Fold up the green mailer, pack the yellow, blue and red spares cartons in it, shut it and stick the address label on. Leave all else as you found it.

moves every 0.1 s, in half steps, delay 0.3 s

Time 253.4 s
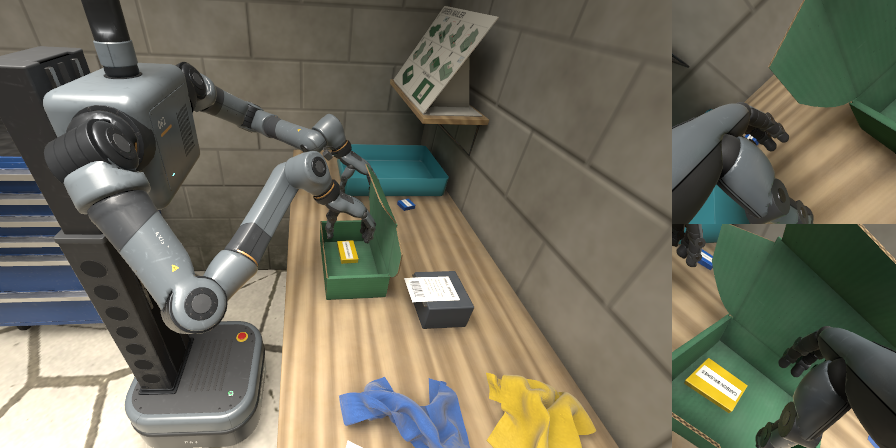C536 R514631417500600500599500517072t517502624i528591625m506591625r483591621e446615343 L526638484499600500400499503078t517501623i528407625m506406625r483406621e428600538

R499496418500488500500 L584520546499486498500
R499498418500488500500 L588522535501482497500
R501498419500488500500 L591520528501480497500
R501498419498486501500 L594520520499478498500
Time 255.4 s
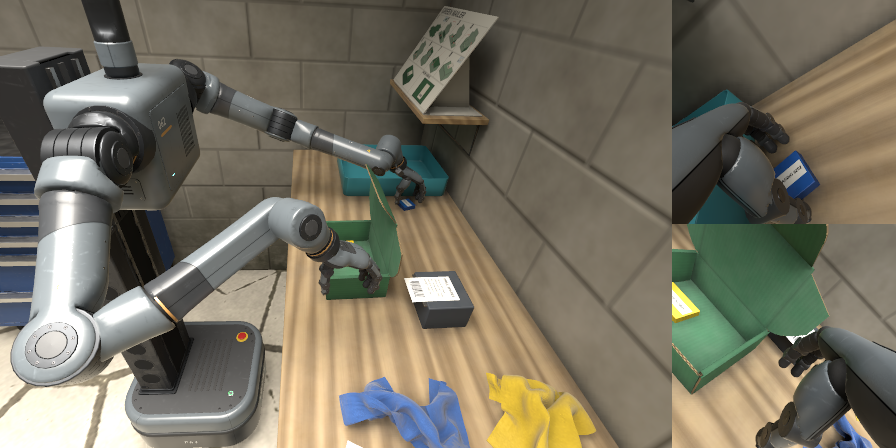C536 R512629372500600500593500537072t517502624i528591625m506591625r483591621e418602312 L573657504500600500405500470066t517495623i527411625m506412625r484411621e460594507

Lt500497500i500502500m500501500r500504500
Lt501491499i500505499m500502499
Lt501484498i499510499m500505499r500503500
hold
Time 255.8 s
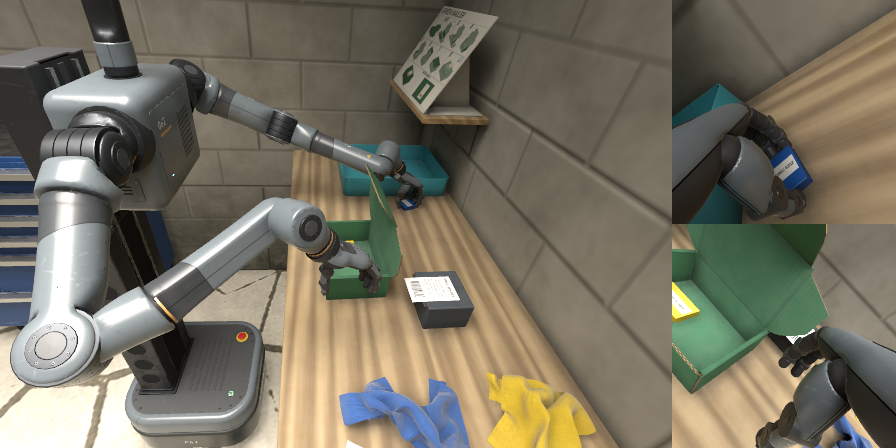C536 R512629371500600500593500537072t517502624i528591625m506591625r483591621e418602312 L573660504500600500405500470049t517486624i527420625m506422625r485424621e461595504

Lt501485498i499510499m500506500r500503499
L498500501r500503499
L498486501
L500468500
L500456500
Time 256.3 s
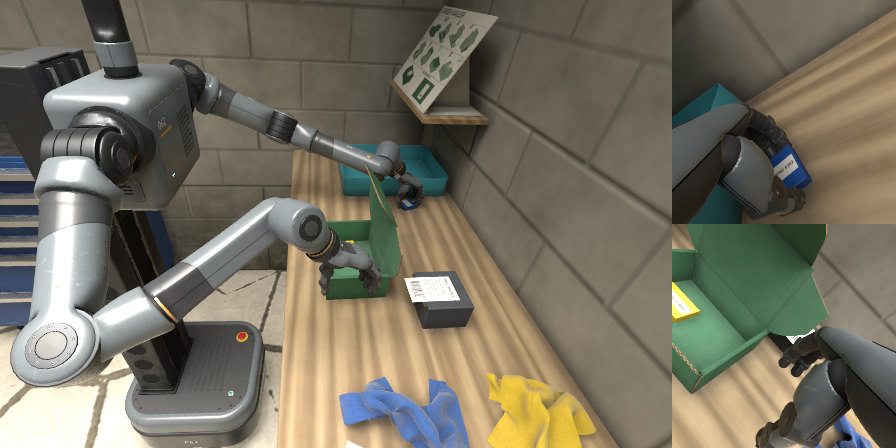C536 R512629371500600500593500537072t517502624i528591625m506591625r483591621e418602312 L573660504500600500405500470043t517483623i526422625m506423624r485425621e461595504

L500456500
L500474500
hold
L500500500
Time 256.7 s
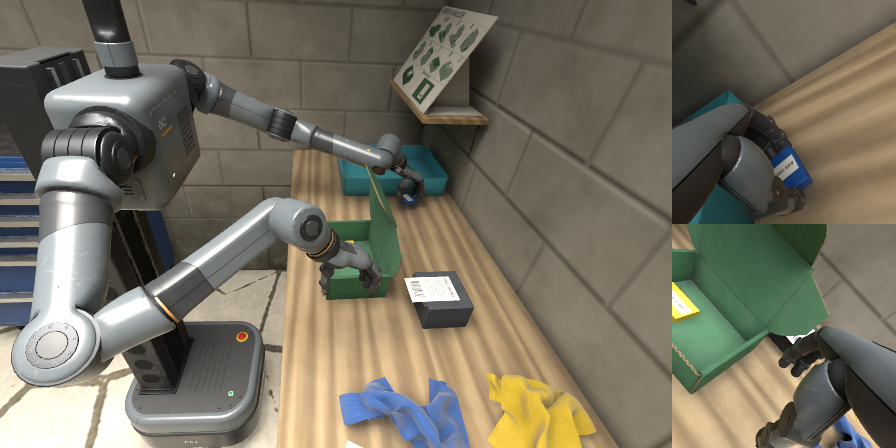C536 R512629372500600500593500537072t517502624i528591625m506591625r483591621e418602312 L573655504500600500405500470043t517483624i526423625m506424625r485426621e460595508

hold
L492498497
L460490489500504500500e465528540
L425480483500506500500e433542567
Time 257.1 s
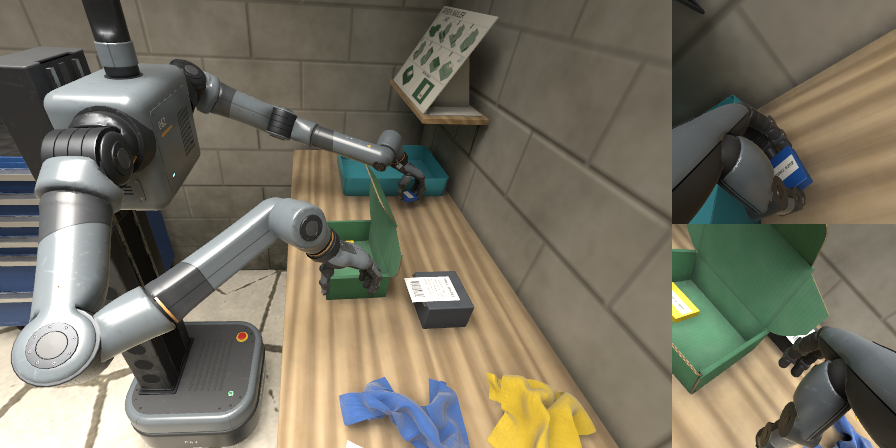C536 R512629372500600500593500537072t517502624i528591625m506591625r483591621e418602312 L573652504500600500405500470043t517483624i526423625m506424625r485426621e460594509

L405474483500506500500
L399472479500506500500
L400474476501508502500
L402476471501508502500
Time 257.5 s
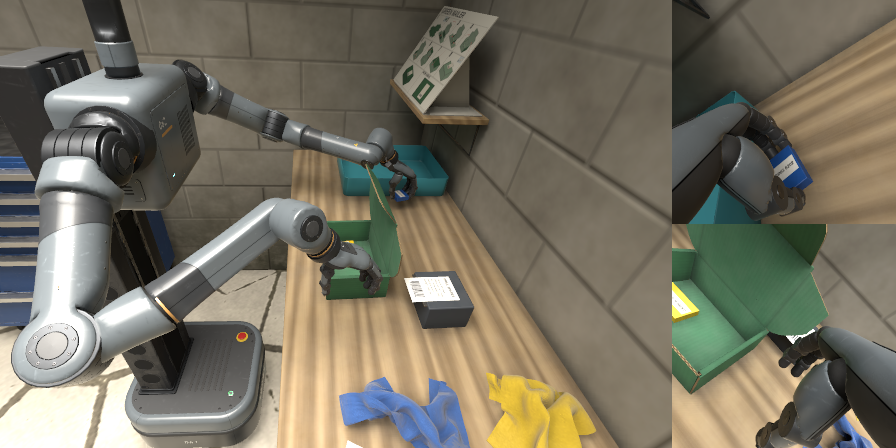C536 R513629371500600500593500537072t517502624i528591625m506591625r483591621e418602312 L562649501500600500404500472043t517483624i526423625m506424625r485426621e452599517

L405476468501510502500
L404474466499512503500e443500540
L406472461499512503500e450494535
L410472455499514503500
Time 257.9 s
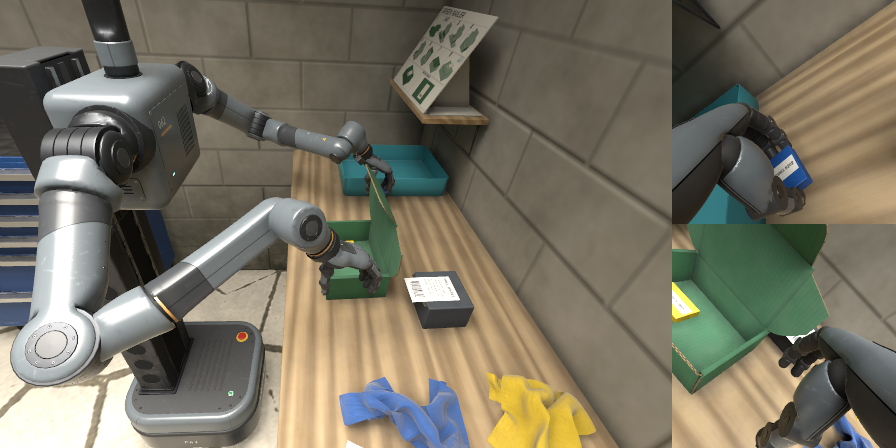C536 R512629371500600500593500537072t517502624i528591625m506591625r483591621e418602312 L540644496501600500403501478043t517483624i526423625m506424625r485426621e436604530

L418474442501514502500
L428478431502514504500
L452484416500512504500
L477490403499508503500
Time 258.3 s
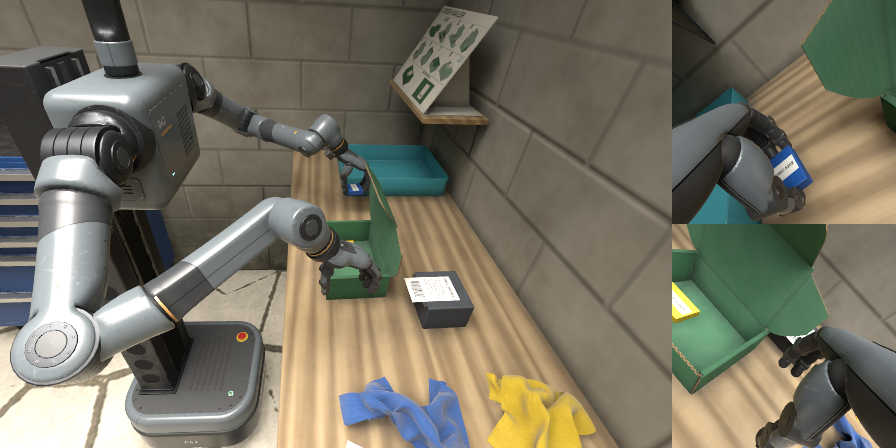C536 R512629372500600500593500537072t517502624i528591625m506591625r483591621e418602312 L520637487501600500401501487043t517483624i526423625m506424625r485426621e424604537

L499494398
L510498395
L515500395
L514500398e561508431
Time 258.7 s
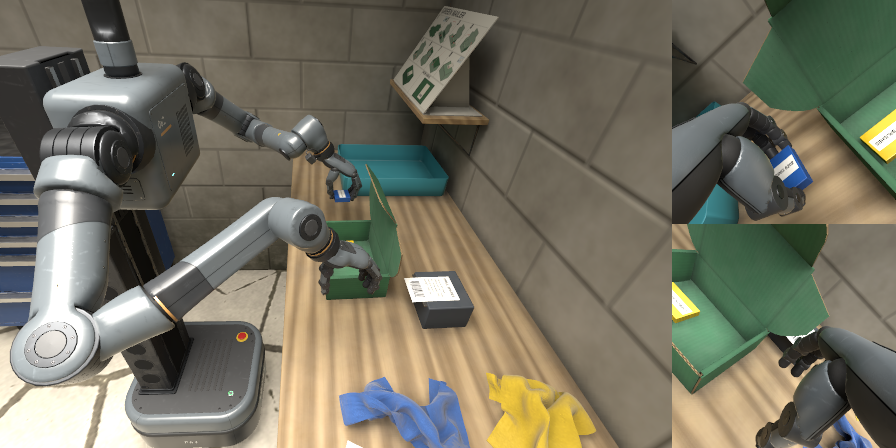C536 R512629372500600500593500537072t517502624i528591625m506591625r483591621e418602312 L511634468500600500400500494043t517483624i526423625m506424625r485426621e426607534

L515506401e555504432
L515518410e543506433
L515544439e517510455
L512570473e496514480
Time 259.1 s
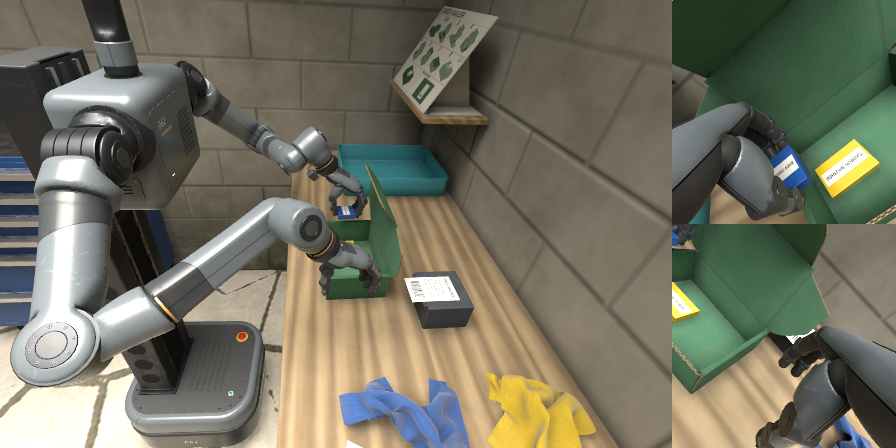C536 R512629371500600500593500537072t517502624i528591625m506591625r483591621e418602312 L514634447499600500400500494043t517483624i526423625m506424625r485426621e440611519

L508576494e485516496
L505568502e485514500
L503554503
L501538502
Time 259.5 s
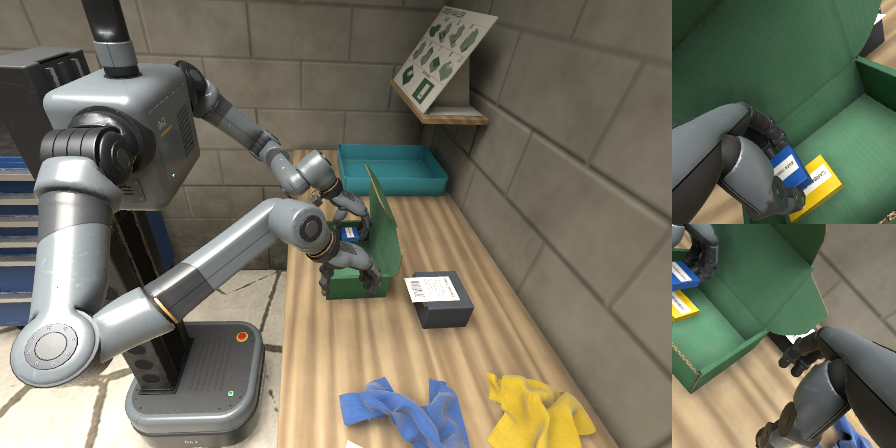C536 R512629371500600500593500537072t517502624i528591625m506591625r483591621e418602312 L517646433499600501400499495043t517483624i526423625m506424625r485426621e445613508

L498518501
L498506501
hold
hold
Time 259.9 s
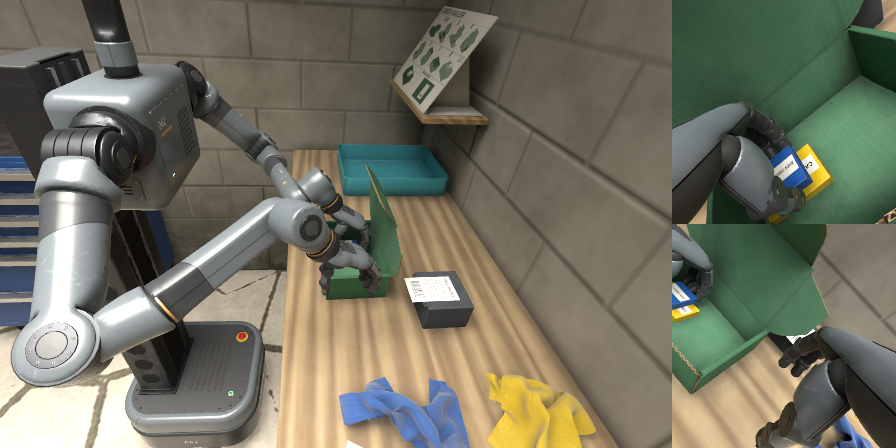C536 R512629371500600500593500537072t517502624i528591625m506591625r483591621e418602312 L518656433500600500400500495043t517483624i526423625m506424625r485426621e442616508

Lt501491499i500505500m500503499r500501500
Lt500499500i500501500m500501500r500501500
Lt500501500i500499500m500499500r500499500
Lt500501500i500498500m500498500r500498500
Lt500502500i500498500m500497500r500497500
Lt500502500i500497500m500497500r500497500
Lt500508500i501493500m500492500r499491500
Lt500510500i501491500m500490500r499488500
Li501494500
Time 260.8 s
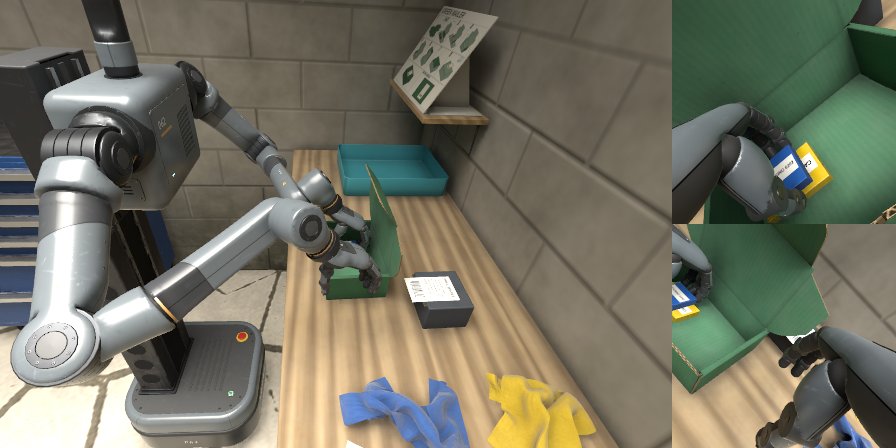C536 R512629371500600500593500537072t517502624i528591625m506591625r483591621e418602312 L518656434500600500400500495048t517486624i527420625m506422625r485424621e442616508

hold
Lt500501500
hold
hold
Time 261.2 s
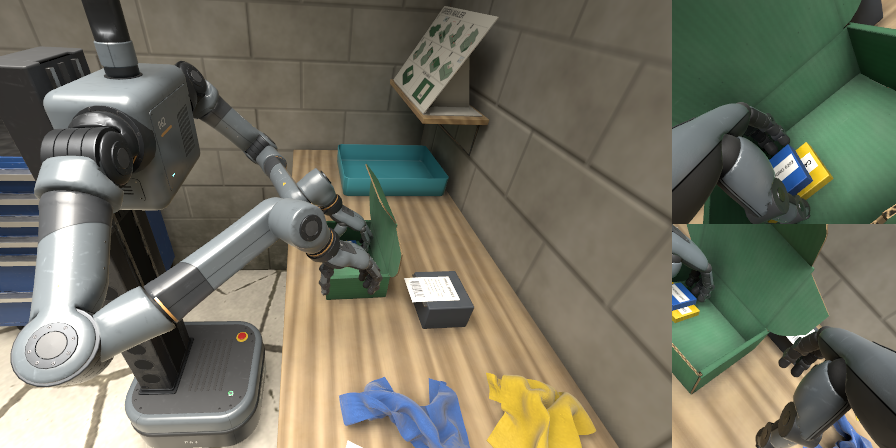C536 R512629371500600500593500537072t517502624i528591625m506591625r483591621e418602312 L518656434500600500400500495066t517495624i527412625m506412625r484412621e442616508

hold
L500484500
L498450501
L496422500
L496414500e522480501
L485424505e516482506
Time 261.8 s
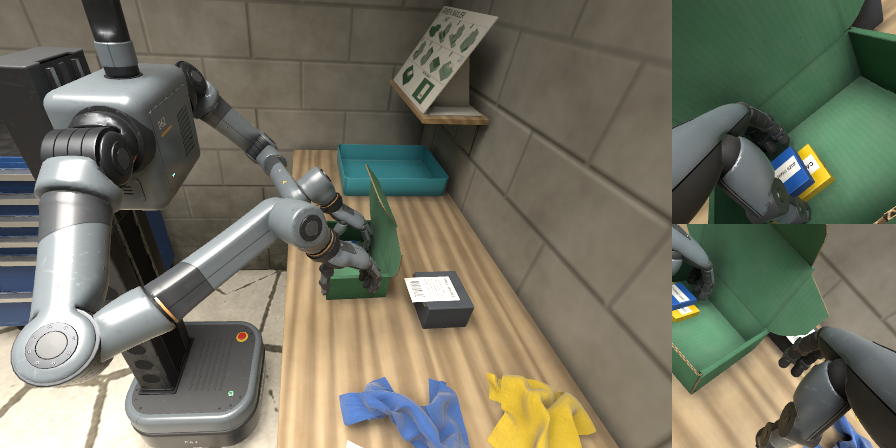C536 R512629371500600500593500537072t517502624i528591625m506591625r483591621e418602312 L518654434500600500400500495068t516496624i527411625m506411625r484411621e442616508

L462440513500498500500
L440458522500496500500
L423476530501496502500
L415488531501494502500
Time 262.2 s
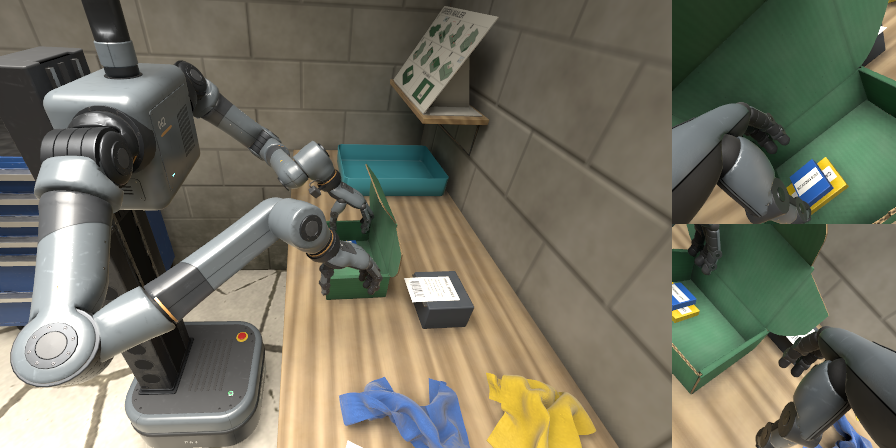C536 R512629371500600500593500537072t517502624i528591625m506591625r483591621e418602312 L515636434500600500400500494068t516496624i527411625m506411625r484411621e445612509

L414492534e456512535
L431496526503496501500e465506531
L464500514
hold
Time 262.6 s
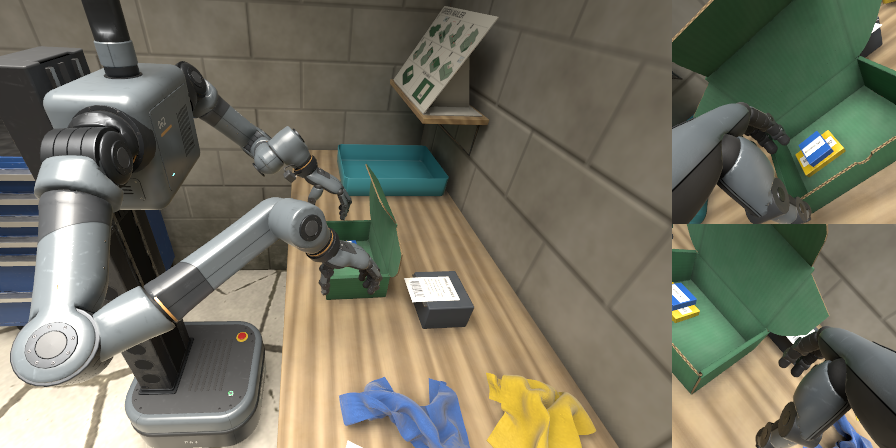C536 R512629372500600500593500537072t517502624i528591625m506591625r483591621e418602312 L498631441500600499400500490068t516496624i527411625m506411625r484411621e438615515

hold
hold
hold
hold
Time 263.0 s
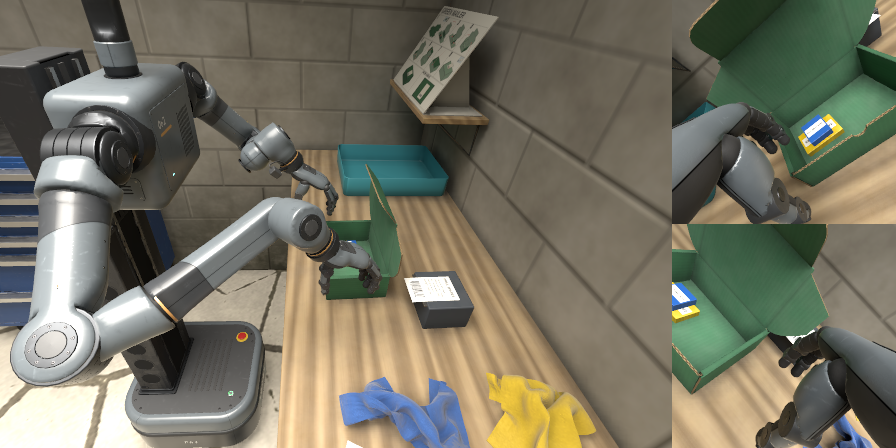C536 R512629372500600500593500537072t517502624i528591625m506591625r483591621e418602312 L492631443500600500401500489068t516496624i527411625m506411625r484411621e433616519

B500500496
B500500489
B500500480
R499500498 L499498498 B500500471
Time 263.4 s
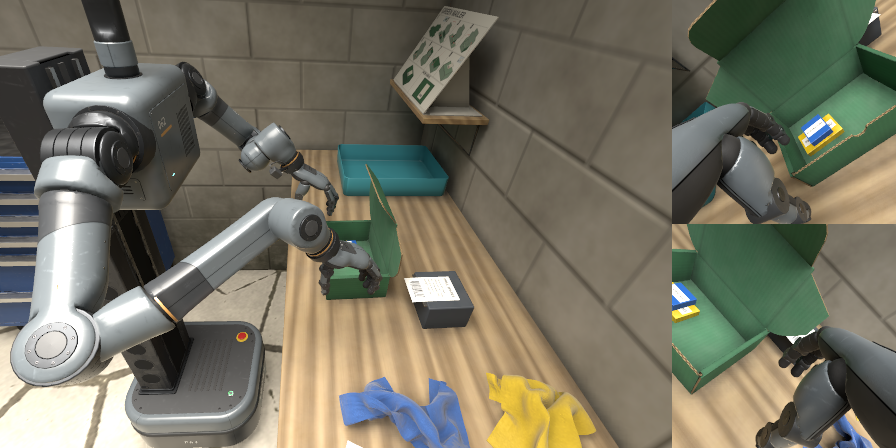C536 R512629371500600500593500537072t517502624i528591625m506591625r483591621e418602312 L492631443500600500401500489068t516496624i527411625m506411625r484411621e434616519

R498500496 B500500464
B500500457
L499500498 B500500450
B500500444
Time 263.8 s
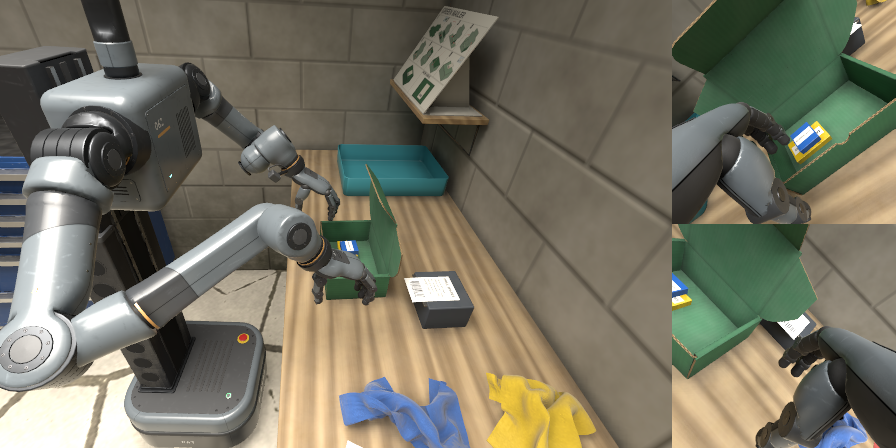C536 R508629363500600500595500530072t517502624i528591625m506591625r483591621e412602311 L493631436500600500400500496068t516496624i527411625m506411625r484411621e438616516

L499500498 B500500438
R497500499 B500500433
L499500498 B500500428
B500500425
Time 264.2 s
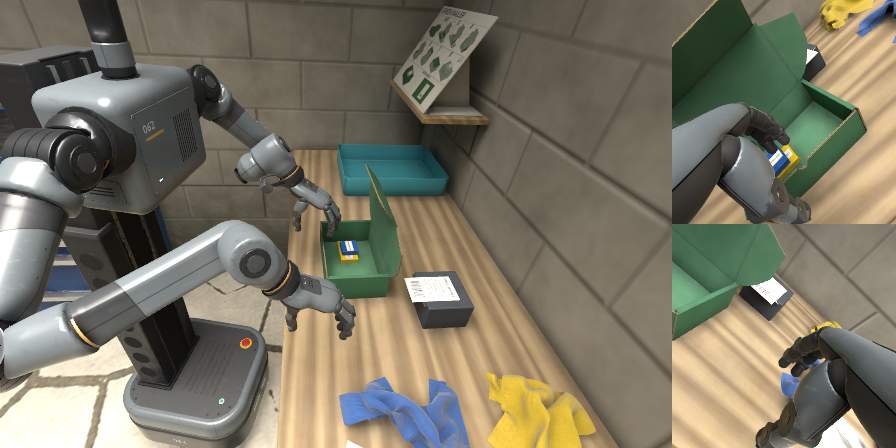C536 R497629344500600500599500515072t517502624i528591625m506591625r483591621e394602308 L493631418500600500401500511068t516496624i527411625m506411625r484411621e451616506

R500498500500502500500 B500500422
B500500419
R500500500 B500500417
B500500417
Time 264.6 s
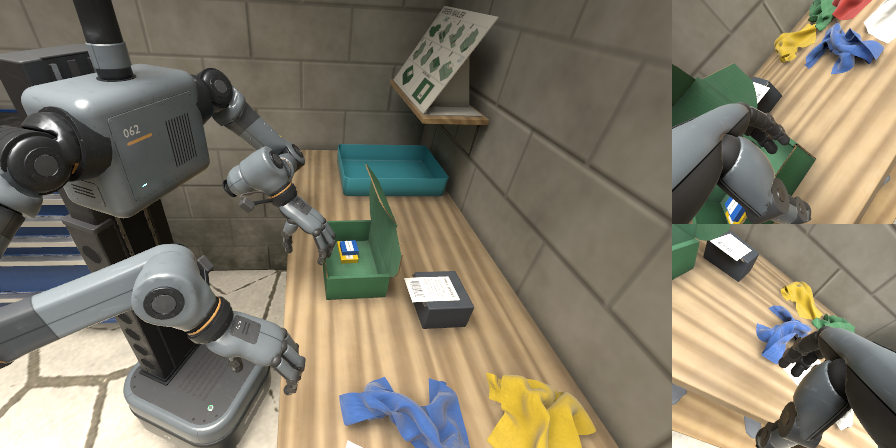C536 R475629320500600500600500493072t517502624i528591625m506591625r483591621e368602308 L488631394500600500406500533068t516496624i527411625m506411625r484411621e466616490

B500500418
B500500418
B500500420
B500500424
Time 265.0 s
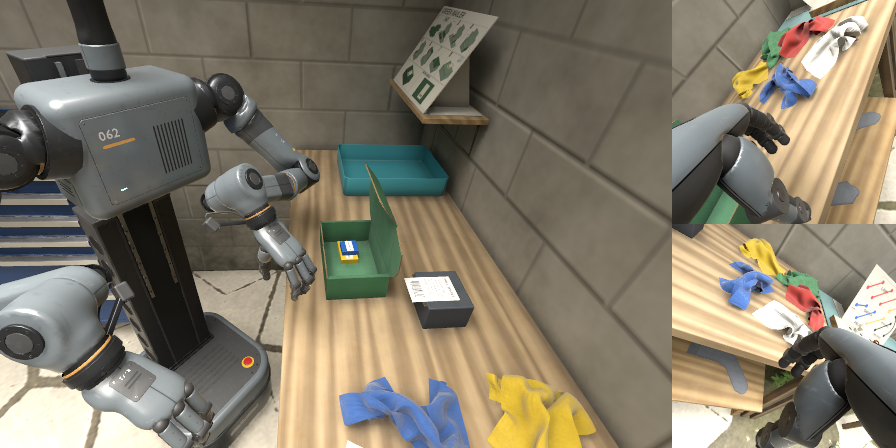C536 R446629300500600500595500468072t517502624i528591625m506591625r483591621e339602315 L476631369500600501417500555068t516496624i527411625m506411625r484411621e479616467

B500500428
B500500432
B500500437
B500500444
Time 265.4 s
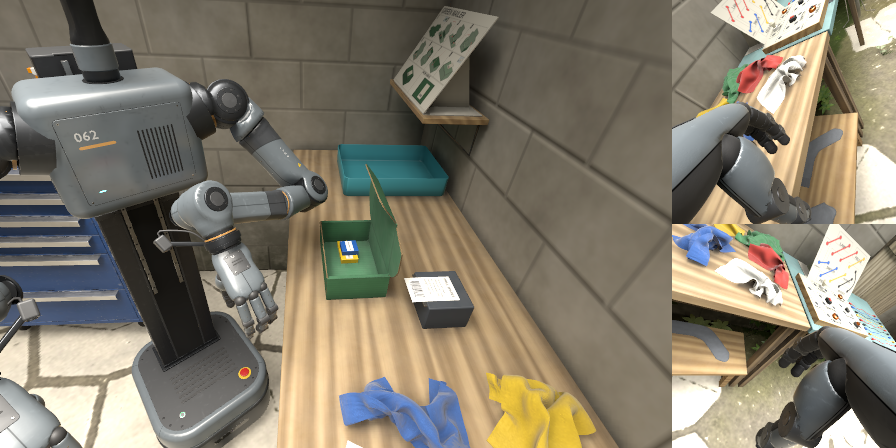C536 R414629289500600500584500446072t517502624i528591625m506591625r483591621e313602329 L460631348500600501432500574068t516496624i527411625m506411625r484411621e486616442

B500500450
B500500457
R503500501 L503500501 B500500464
B500500472
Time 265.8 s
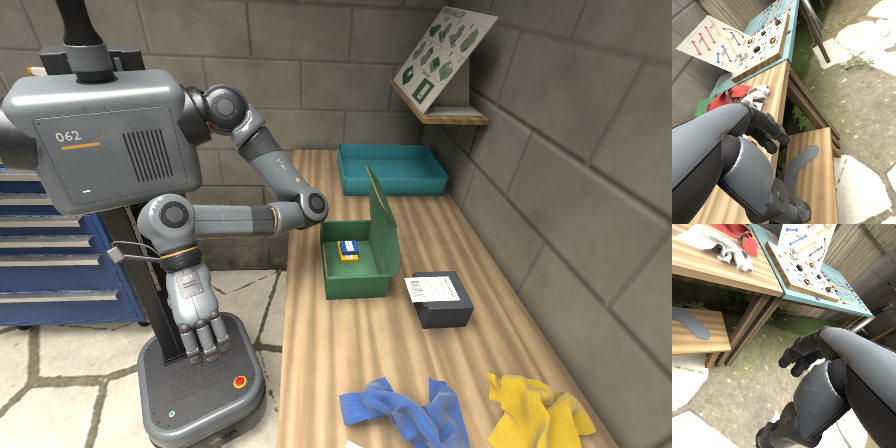C536 R388629285500600500573500431072t517502624i528591625m506591625r483591621e295602344 L444631335500600500447500585068t516496624i527411625m506411625r484411621e487616422

B500500480
R503498501500498500500 B500500488
L503500501 B502500495
B510500499
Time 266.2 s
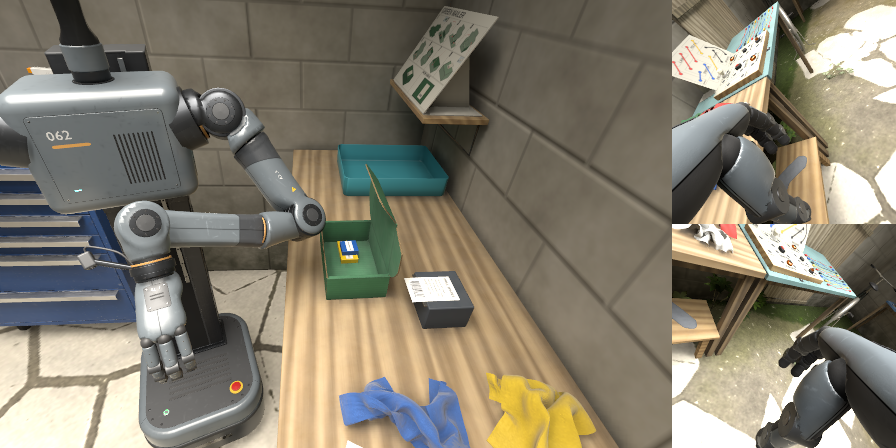C536 R373629286500600500565500424072t517502624i528591625m506591625r483591621e287602354 L434631329500600500456500590068t516496624i527411625m506411625r484411621e486616410

L502500499 B525500501
B540500501
B549500500
B552500500
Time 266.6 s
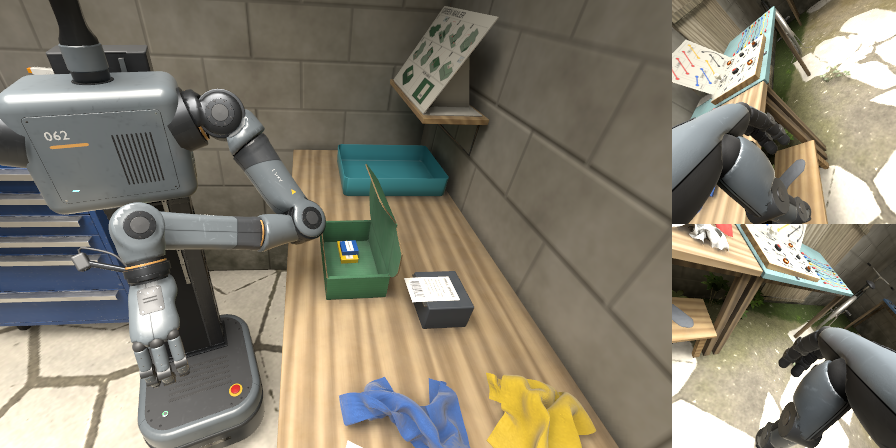C536 R372628284500600499565499424072t517502624i528591625m506591625r483591621e286602355 L434630327501600500458500591068t516496624i527411625m506411625r484411621e486616406

B549500500
B540500500
B526500500
B511500500
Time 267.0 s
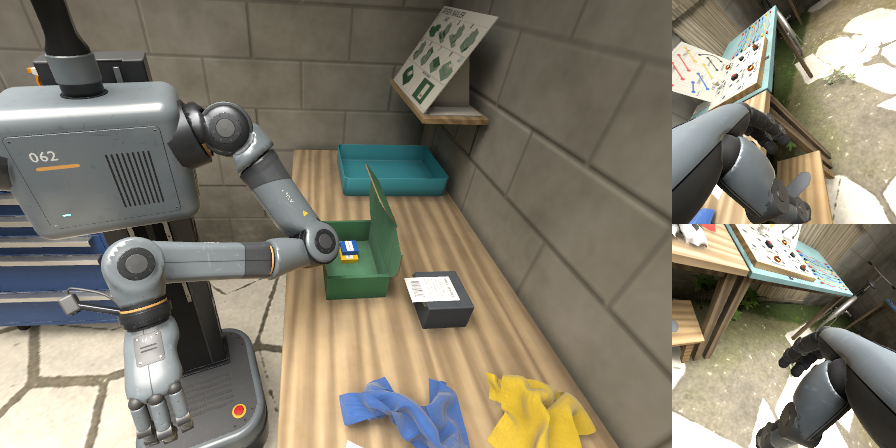C536 R380629265500600500565500424072t517502624i528591625m506591625r483591621e293602336 L441631308500600501458500591068t516496624i527411625m506411625r484411621e494616388

B502500504
B500500511
B500500521
R505502496 B500500529
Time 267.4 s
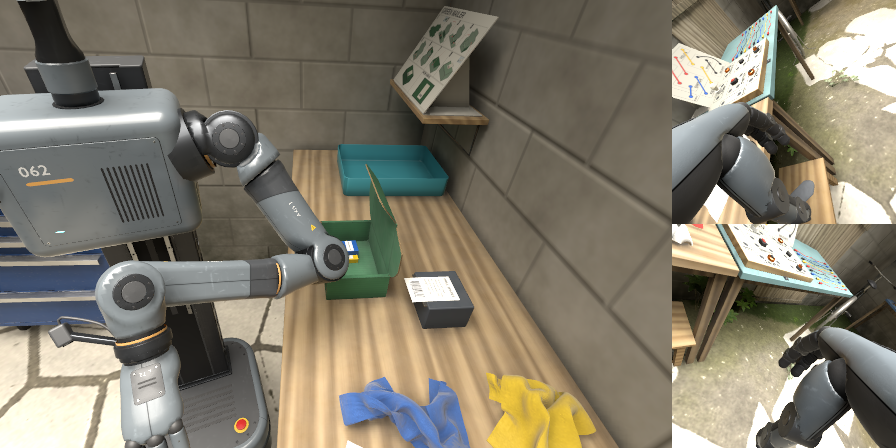C536 R385629254500600500565500424072t517502624i528591625m506591625r483591621e298602325 L446631296500600501457499591068t516496624i527411625m506411625r484411621e499616376

L504502498 B501500536
R503500501 B502500542
B502500549
L501500502 B501500555
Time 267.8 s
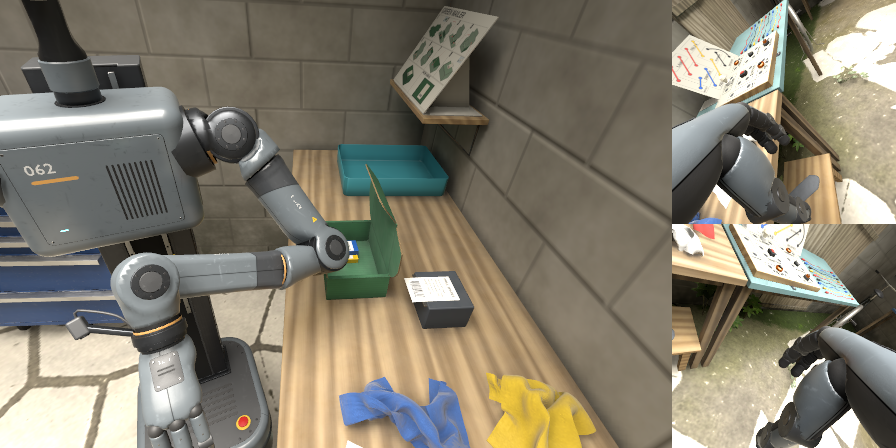C536 R394629254500600500570500428072t517502624i528591625m506591625r483591621e302602320 L452631300500600500452500587068t516496624i527411625m506411625r484411621e499616382

R502500499 L503500501 B501500560
B502500565
B503500570
R501500502 B503500574
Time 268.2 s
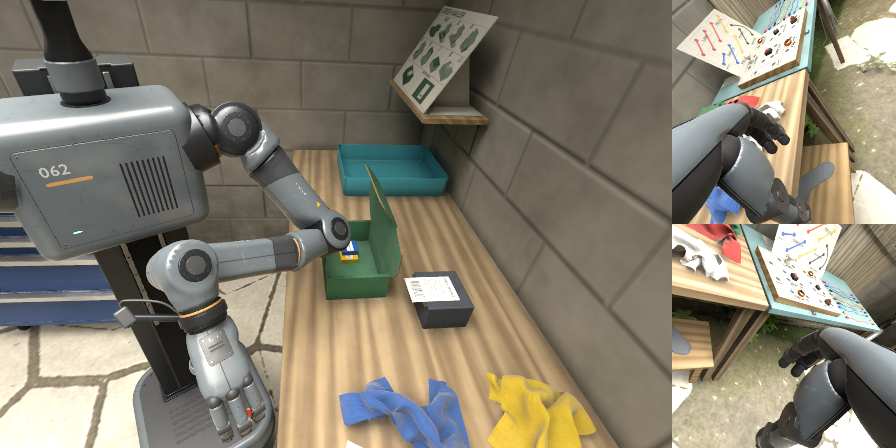C536 R416629255500600500580500440072t517502624i528591625m506591625r483591621e314602306 L467631310500600501439500579068t516496624i527411625m506411625r484411621e501616397

B502500577
B502500579
B503500582
B503500584
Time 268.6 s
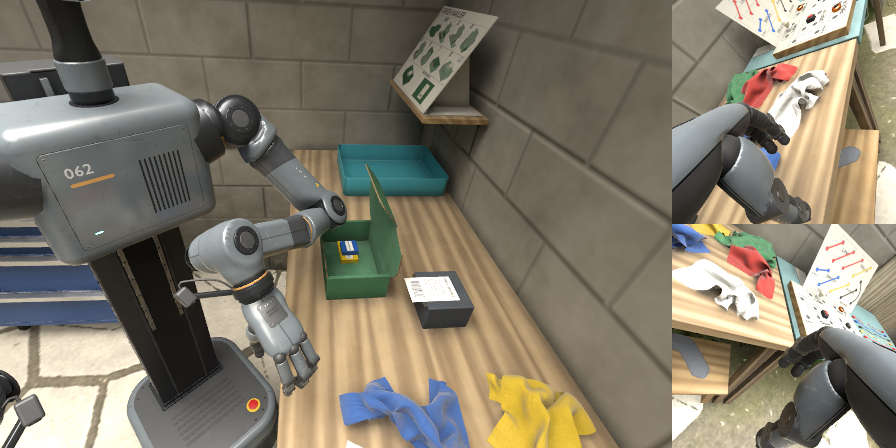C536 R447629262500600500591500458072t517502624i528591625m506591625r483591621e336602291 L484631327500600501423500564068t516496624i527411625m506411625r484411621e499616418

R502500499 B503500583
B503500583
B503500582
B502500580
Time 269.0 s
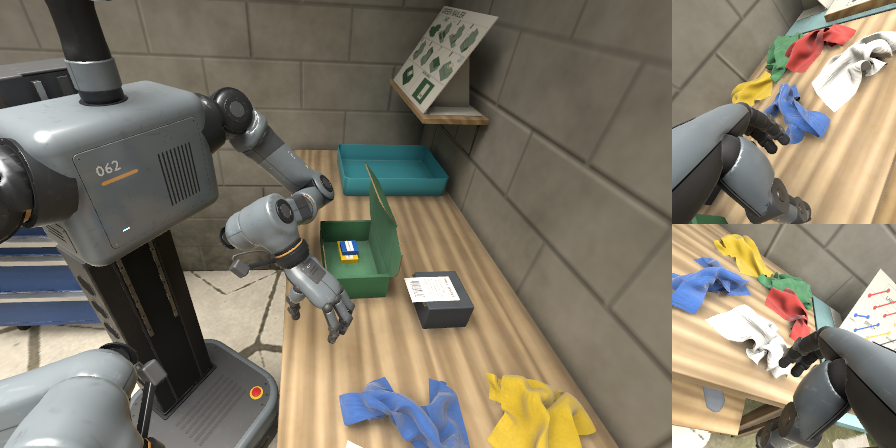C536 R479629278500600500598500482072t517502624i528591625m506591625r483591621e364602278 L499631350500600500410500543068t516496624i527411625m506411625r484411621e491616442

B502500577
B503500574
B503500570
B502500565
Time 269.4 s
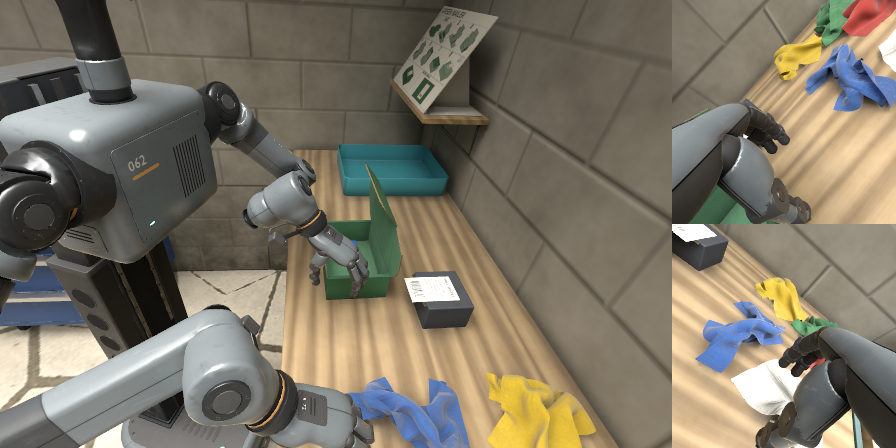C536 R506629301500600500600500507072t517502624i528591625m506591625r483591621e394602273 L508631376500600500402500520068t516496624i527411625m506411625r484411621e477616463

B502500560
B502500554
B502500548
R499500498 B501500541
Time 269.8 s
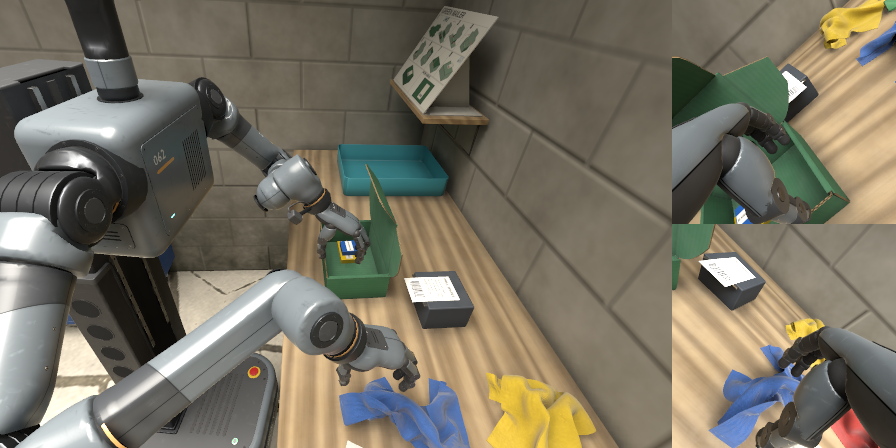C536 R524629326500600500596500527072t517502624i528591625m506591625r483591621e421602275 L510631399500600500400500499068t516496624i527411625m506411625r484411621e461616478

B501500534
L499500498 B501500526
B501500519
R499500498 B500500511
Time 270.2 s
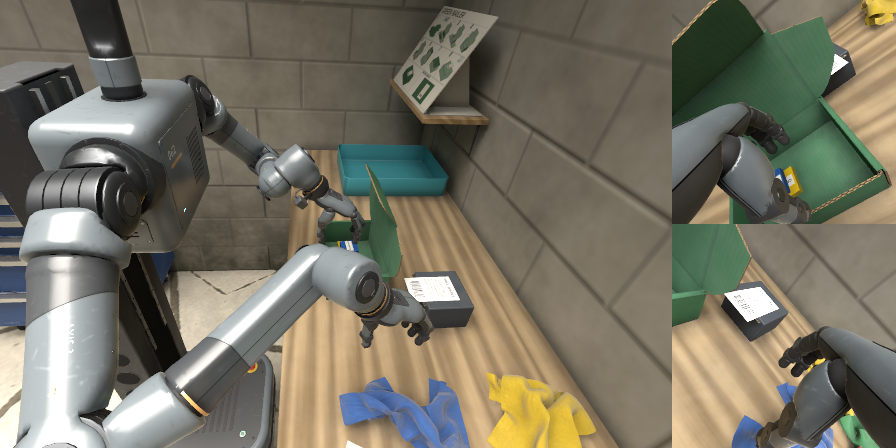C536 R533629344500600500591500541072t517502624i528591625m506591625r483591621e439602280 L508631415500600500401500485068t516496624i527411625m506411625r484411621e448616487

R498500496 L501498497
hold
L499500498
hold
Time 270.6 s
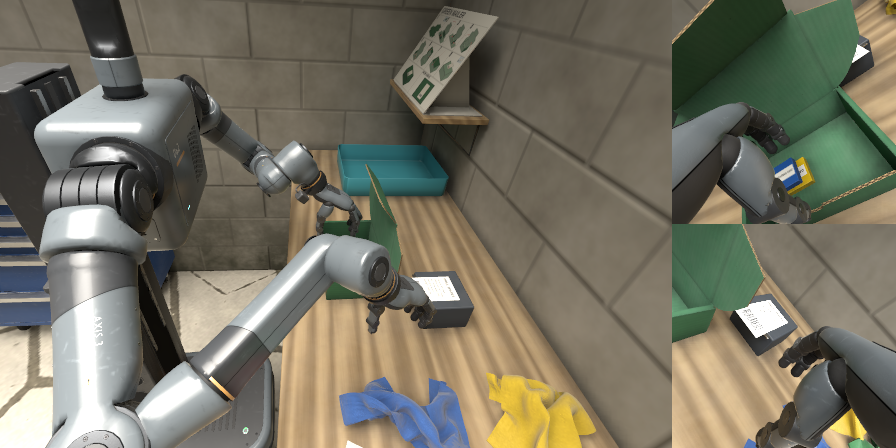C536 R535629350500600500589500545072t517502624i528591625m506591625r483591621e446602282 L507631420500600500402500480068t516496624i527411625m506411625r484411621e442616489

hold
hold
R504500494500502500500t500499500i500501500
R526504469493512499500t500504500i500497500m500495500r500496500
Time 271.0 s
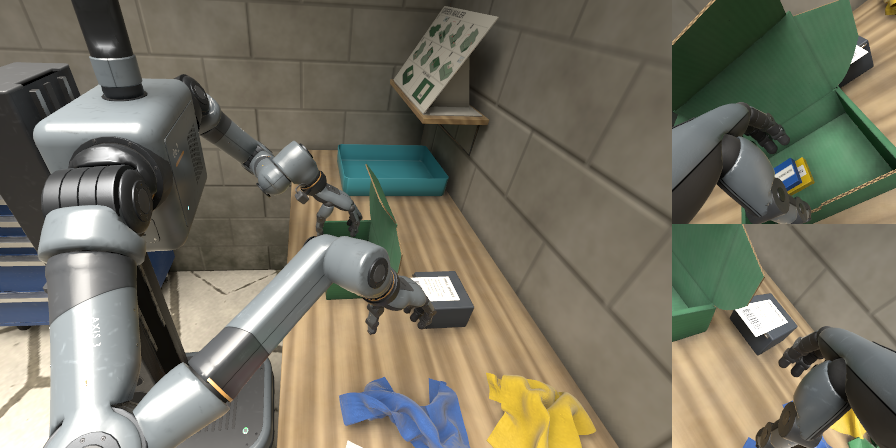C536 R535629350500600500589500545072t517502624i528591625m506591625r483591621e446602282 L507631419500600500402500480068t516496624i527411625m506411625r484411621e443616489

R551510442488522499500t500504500
R564512432487526499500r500496500
R565512430486526498500t501500500i500501500m500500499
R565510430486528498500t500504500i500499500m500499500
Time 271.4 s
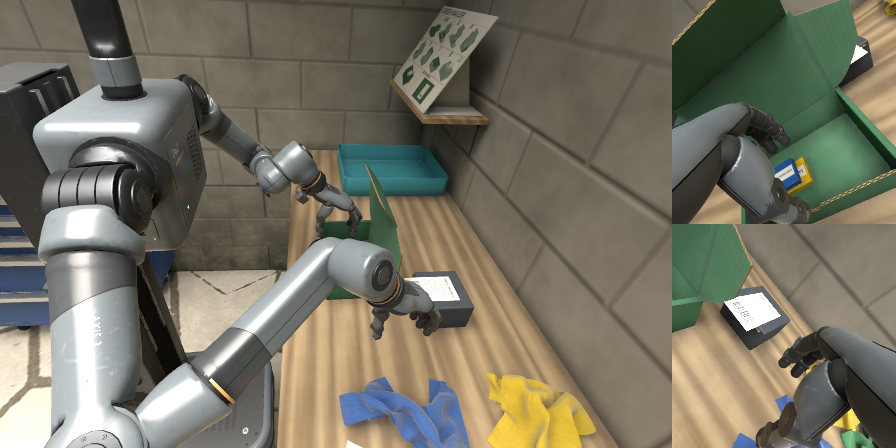C536 R539629345501600496592501539069t517503624i527589625m506588625r484589621e447601282 L507631419500600500402500480068t516496624i527411625m506411625r484411621e443616489

R563510430486528498500t500501500m500500501
R565512430486526498500t500502500i500499500m500499500
R565512430484526498500t500509500i500495500m500497500
R565512430483528497500t500499500i500501500m500500499
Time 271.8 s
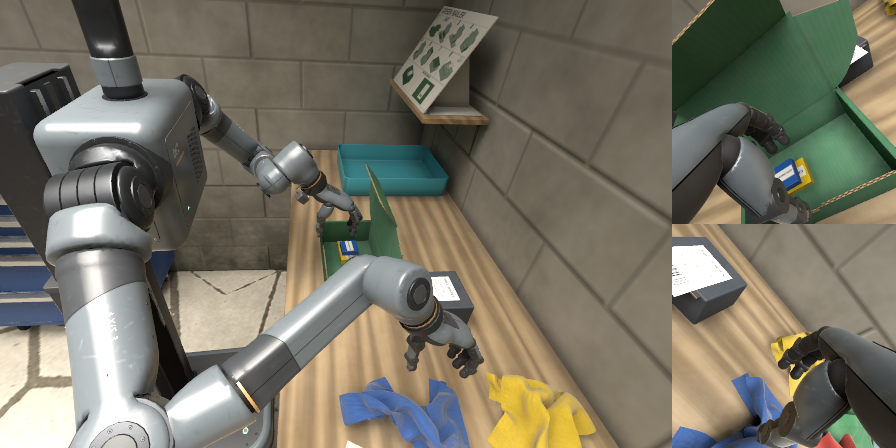C536 R553632329499599486598503519064t517507624i527588625m506586624r484586621e453600284 L507631419500600500402500480068t516496624i527411625m506411625r484411621e443616489

R563512430485528496500t500506500i500497500m500499500
R563512430486526498500t500496500i500500499m500502500
R561514429486524498500
R555522432488518497500i500501500
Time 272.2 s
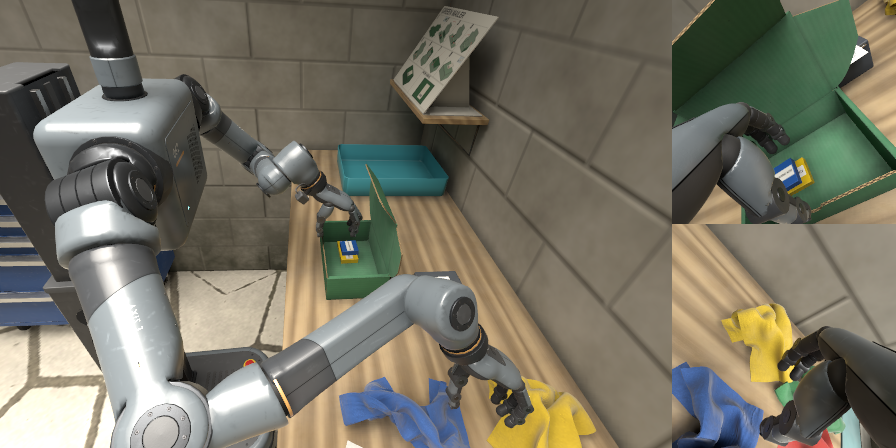C536 R567635313496597476600503498059t517510624i527586625m506585624r484586621e461599288 L508631419500600500402500480068t516496624i527411625m506411625r484411621e443616489

R549530432492514497500
R542536436495508498500
R533540437497504497500
R531546441
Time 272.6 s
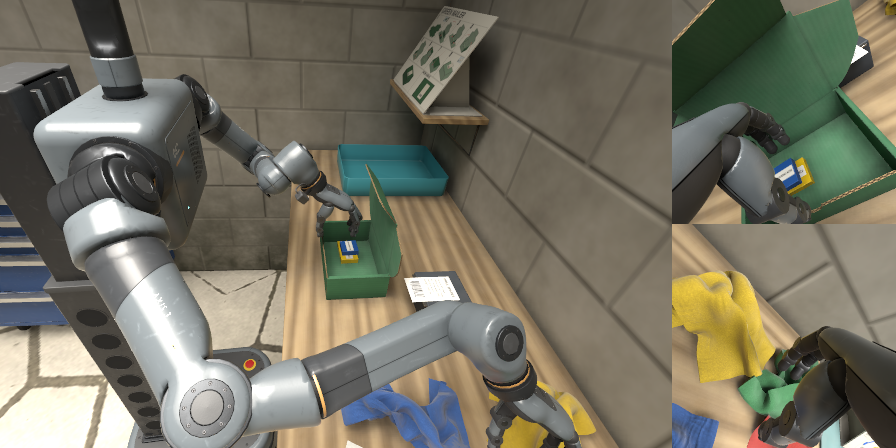C536 R580638297493594468598501482061t517508624i527586625m506586625r484586621e471598294 L508631419500600500402500480068t516496624i527411625m506411625r484411621e443616489

R528544444
R516526467
R504510489
hold
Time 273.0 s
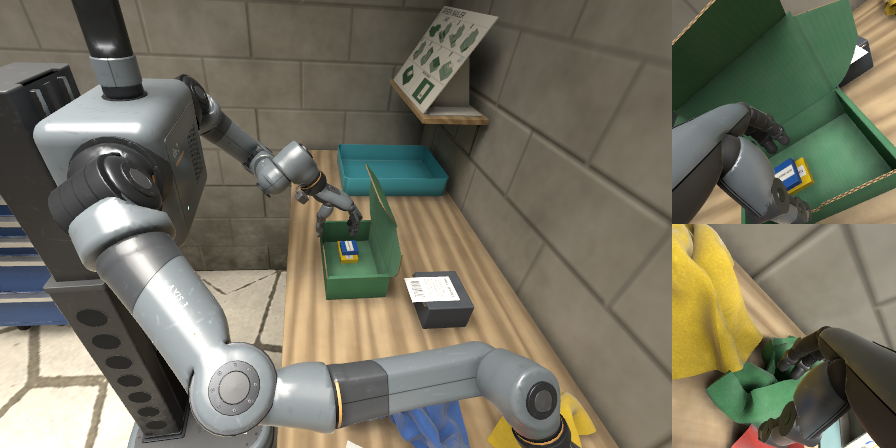C536 R587647283492594467598501478062t517507624i527586625m506586625r484586621e477597299 L507631419500600500402500480068t516496624i527411625m506411625r484411621e443616489

hold
hold
hold
R503500501
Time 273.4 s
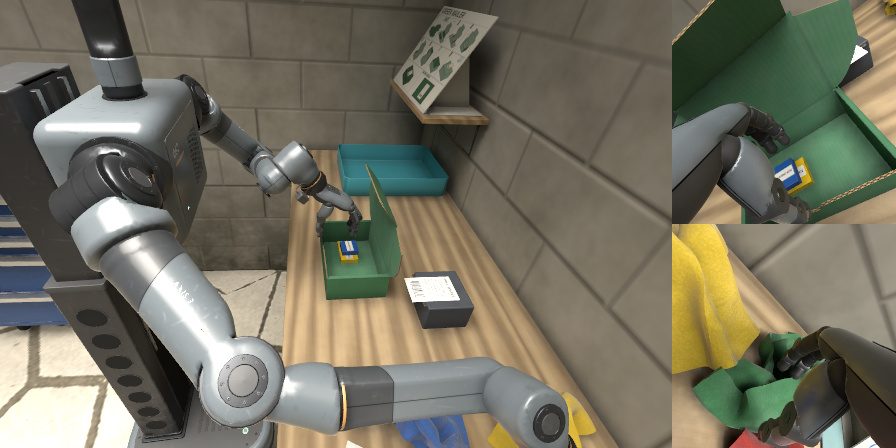C536 R588650280493594467598500479062t517507624i527586625m506586625r484586621e478597301 L507631419500600500402500480068t516496624i527411625m506411625r484411621e443616489

hold
hold
hold
R502510486
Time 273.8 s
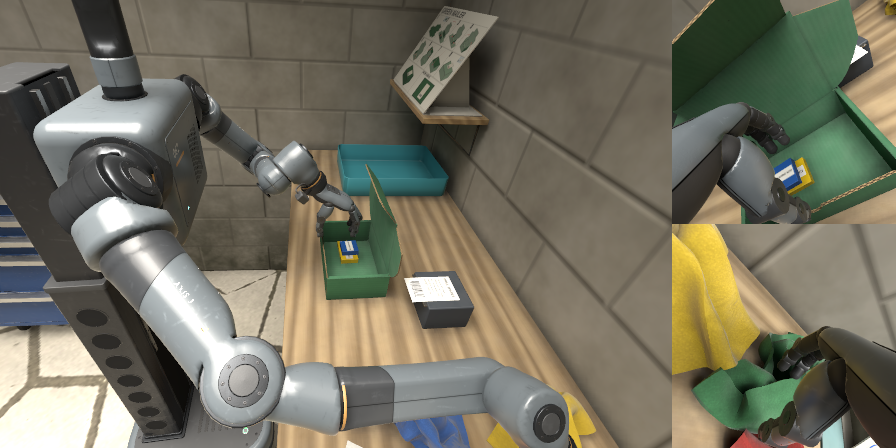C536 R589650280493594467598500479062t517507624i527586625m506586625r484586621e479597301 L508631419500600500402500480068t516496624i527411625m506411625r484411621e443616489

R503518472
R503522472500502500500
R503522477
R501522482
R500520489
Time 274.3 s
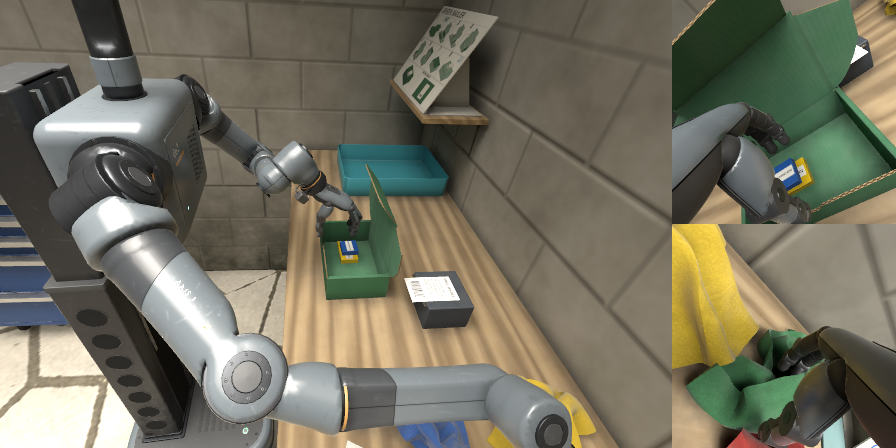C536 R589652277493594467598500479062t517507624i527586625m506586625r484586621e479597302 L507631419500600500402500480068t516496624i527411625m506411625r484411621e443616489

R499522494
R499522494
R500512496
hold
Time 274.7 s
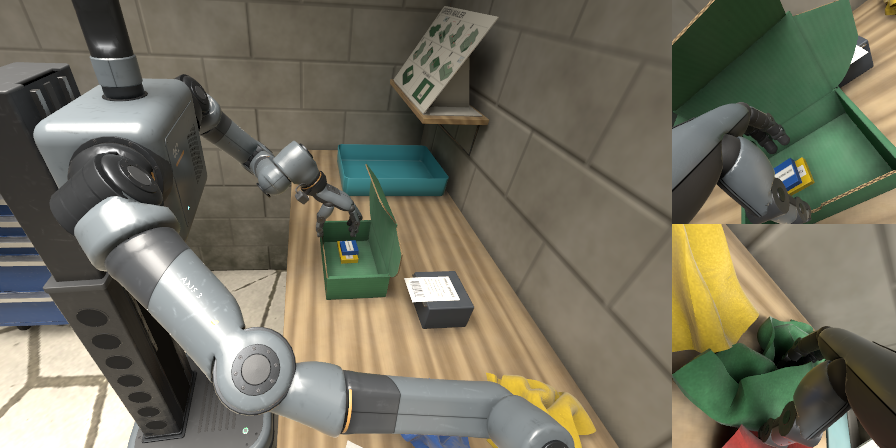C536 R589657273492594467597500478062t517507624i527586625m506586625r484586621e481597305 L507631419500600500402500480068t516496624i527411625m506411625r484411621e443616489

hold
hold
Ri500501500
Rt500504500i500495500m500494500r500495500
